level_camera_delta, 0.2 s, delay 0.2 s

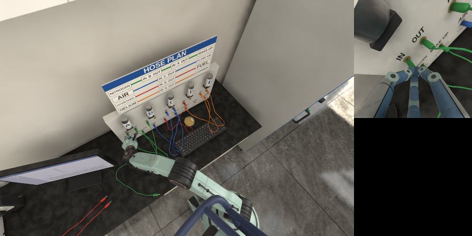R -318 1043 389, -32 62 71, 50 75 -44, 0, tips 0 -3 147, 5 7 149, -6 7 149. Base. Camera 1216, 1 89 46, 100 -1 0

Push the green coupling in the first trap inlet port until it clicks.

R489496517501500501503t500507496i488489492m512489492 B500500500
